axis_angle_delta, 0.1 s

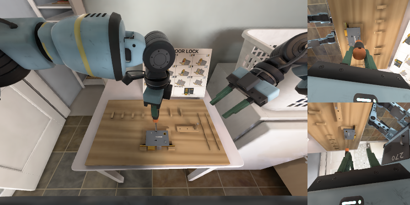R 423 -213 1006, -23 63 -74, -94 -35 0, 46. L 454 -10 961, 0 -1 -100, 96 -28 0, 32. Base. Head 0 48. Camera 204 0 1277, 67 0 -74, 0 -100 0

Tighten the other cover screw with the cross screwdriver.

right position: 0.0 0.0 0.0
left position: 0.1 0.0 -0.2; rotation: 0.04 0.00 -1.00 12.5; gripper: 2.0
base: 0.0 0.0 0.0
head: 0.1 0.0
